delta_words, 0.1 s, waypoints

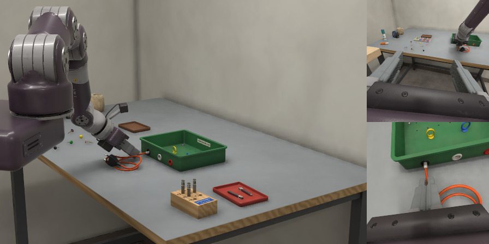R -155 569 1792, 60 67 43, 56 2 -83, 4. L -660 418 1577, 65 7 76, 74 17 -65, 94. Base. Camera 595, 0 26 97, 100 0 0

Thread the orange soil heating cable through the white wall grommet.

R left 21 down 1 near 19 tipnear 2 tipleft 2 close 4 L right 1 tipaway 0 B500500500
